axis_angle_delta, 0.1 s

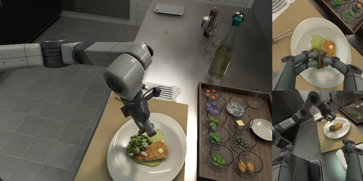R 581 -33 285, -15 86 -49, 92 -5 -38, 126, tips 0 -75 146, 12 74 147, -12 74 147. L 682 313 121, 27 11 -96, 64 -76 9, 7, tips 0 18 131, 12 -6 132, -12 -6 132. Camera 719 -66 660, -13 70 -70, 98 22 3

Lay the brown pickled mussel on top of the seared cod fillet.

right position: 0.0 0.0 0.0
left position: 2.7 -1.4 -0.8; rotation: 0.26 -0.25 -0.93 8.6; gripper: 0.1; thumb: 0.0 -0.3 -0.1; index: 0.0 0.3 -0.2; middle: 0.0 0.3 -0.2
